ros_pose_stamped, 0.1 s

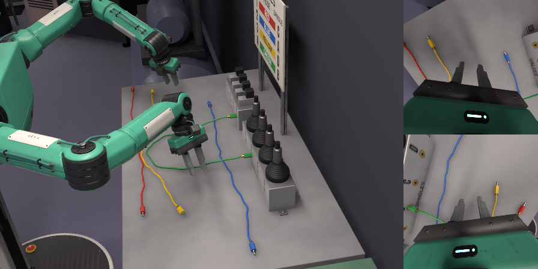R 671 -263 109, 19 -29 -94, -85 -53 0, 32. L 641 323 109, 20 27 -94, 80 -59 0, 32. Base. Camera 599 -1456 1035, 7 83 -56, 99 -13 -8
right_pose: {position: {x: 0.6708, y: -0.2634, z: 0.1089}, orientation: {x: 0.862, y: -0.475, z: 0.154, w: 0.083}}
right_gripper: {position: 0.0315}
left_pose: {position: {x: 0.6414, y: 0.3235, z: 0.1090}, orientation: {x: -0.880, y: -0.444, z: -0.152, w: 0.078}}
left_gripper: {position: 0.0315}
base: {forward: 0.0000, left: 0.0000, turn_left: 0.000}

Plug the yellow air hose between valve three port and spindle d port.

right_pose: {position: {x: 0.6487, y: -0.2812, z: 0.1041}, orientation: {x: 0.820, y: -0.545, z: 0.146, w: 0.096}}
left_pose: {position: {x: 0.6149, y: 0.3581, z: 0.1040}, orientation: {x: -0.844, y: -0.507, z: -0.146, w: 0.093}}
base: {forward: -0.0001, left: 0.0000, turn_left: 0.000}
